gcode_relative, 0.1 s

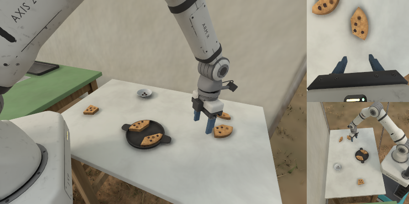R 617 15 65, 0 0 -100, -9 -100 0, 66. Base. Camera 270 -317 469, 34 76 -56, 90 -43 -3

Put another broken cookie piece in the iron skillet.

G91 G1 X21.0 Y-5.8 Z-2.5 A0.4 B-0.1 C0.6 S65.9
